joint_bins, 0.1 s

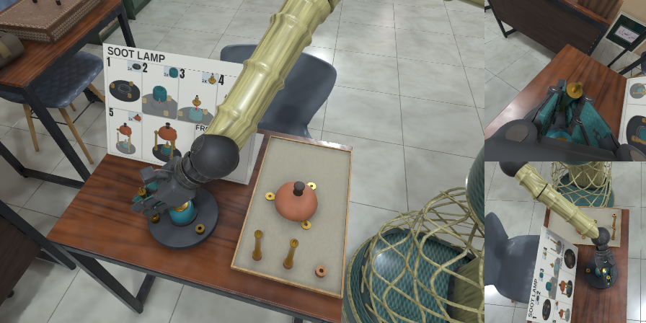R joints 108 -12 54 80 61 39 89, 822 391 91, 63 34 -70, 48 -88 1, 11. Torso joints 562. Camera 472 605 671, 28 -56 -78, -90 -44 -1

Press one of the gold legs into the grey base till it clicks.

128 128 128 128 128 128 128 3 128
